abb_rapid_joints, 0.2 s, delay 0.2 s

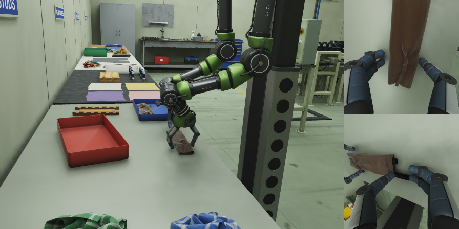R joints 10 -13 76 68 -89 61, 314 -88 849, 0 50 -87, -1 -87 -50, 30, tips 0 -24 145, 12 23 147, -12 24 147. L joints -11 -5 78 15 -111 7, 327 123 841, 0 -18 -98, -100 0 0, 72, tips 0 45 145, 12 -44 146, -12 -44 147. Torso joints 830. Base. Camera 637 1257 1316, -22 -93 -29, -98 21 4
T_ROB_R: MoveAbsJ [9.7,-13.4,75.8,68.0,-88.7,61.1], vmax, fine, tool0;
T_ROB_R: g_MoveTo 30.2;
T_ROB_R: Set_thumb [0.0,-23.9,145.3];
T_ROB_R: Set_index [11.5,23.2,146.5];
T_ROB_R: Set_middle [-11.5,23.6,146.7];
T_ROB_L: MoveAbsJ [-10.6,-5.1,78.4,15.4,-111.2,7.3], vmax, fine, tool0;
T_ROB_L: g_MoveTo 71.9;
T_ROB_L: Set_thumb [0.0,45.0,145.5];
T_ROB_L: Set_index [11.5,-44.0,146.4];
T_ROB_L: Set_middle [-11.5,-43.9,146.7];
Set_torso [830.3];
Set_base [0.0,0.0,0.0];

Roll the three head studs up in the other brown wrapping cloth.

T_ROB_R: MoveAbsJ [6.7,-13.3,75.6,69.5,-86.2,61.9], vmax, fine, tool0;
T_ROB_R: g_MoveTo 29.9;
T_ROB_R: Set_thumb [0.0,-23.7,145.2];
T_ROB_R: Set_index [11.5,23.4,146.5];
T_ROB_R: Set_middle [-11.5,23.4,146.7];
T_ROB_L: g_MoveTo 71.5;
T_ROB_L: Set_thumb [0.0,44.8,145.0];
T_ROB_L: Set_index [11.5,-44.2,146.3];
T_ROB_L: Set_middle [-11.5,-44.0,146.2];
Set_base [0.1,0.0,0.0];
